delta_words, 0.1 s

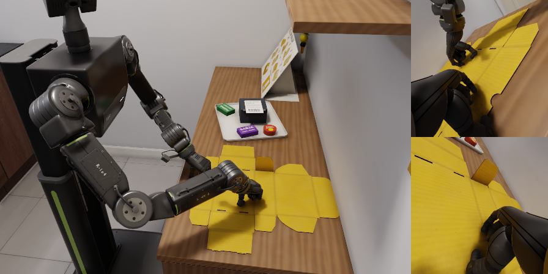R 128 803 793, 1 100 -1, 78 0 63, 20, tips 12 16 89, 14 61 89, 5 36 61, -8 34 54, -18 33 49. L -27 800 884, 11 99 -6, -86 13 49, 28, tips 13 -11 90, 13 -68 91, 5 -36 62, -8 -34 56, -18 -33 50. Base. Camera 801, -1 56 83, 100 2 0

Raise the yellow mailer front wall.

R left 1 down 16 tipaway 0 open 5t501497501i499503502m500500500r500500499l500500500 L right 8 down 2 near 1 tipaway 0 open 1t499500500i499500500m500500500r500500500l500500500 B500500500
